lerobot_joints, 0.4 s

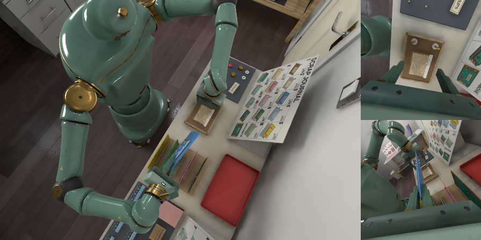R joints 78 67 -49 93 -68 96 106, 518 -257 209, -4 91 -41, 92 -12 -36, 7. L joints 130 16 -114 96 -93 85 -43, 515 46 100, 0 1 -100, 100 -1 0, 83. Torso joints 186. Base. Camera 577 -313 920, -16 27 -95, 87 50 0
{"right_j1.pos": 77.6, "right_j2.pos": 66.5, "right_j3.pos": -48.6, "right_j4.pos": 92.8, "right_j5.pos": -68.4, "right_j6.pos": 96.2, "right_j7.pos": 106.0, "right_grip.pos": 7, "left_j1.pos": 129.9, "left_j2.pos": 15.5, "left_j3.pos": -114.3, "left_j4.pos": 96.4, "left_j5.pos": -92.5, "left_j6.pos": 85.2, "left_j7.pos": -42.9, "left_grip.pos": 75, "t1.pos": 185.7, "forward.pos": 0.0, "left.pos": 0.0, "turn_left.pos": 0.0}

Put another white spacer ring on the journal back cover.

{"right_j1.pos": 75.4, "right_j2.pos": 65.3, "right_j3.pos": -48.8, "right_j4.pos": 95.0, "right_j5.pos": -64.1, "right_j6.pos": 90.6, "right_j7.pos": 121.0, "right_grip.pos": 0, "left_j1.pos": 136.7, "left_j2.pos": 14.4, "left_j3.pos": -110.4, "left_j4.pos": 93.6, "left_j5.pos": -90.2, "left_j6.pos": 90.3, "left_j7.pos": -49.8, "left_grip.pos": 78, "t1.pos": 185.8, "forward.pos": 0.2, "left.pos": -0.1, "turn_left.pos": 0.0}
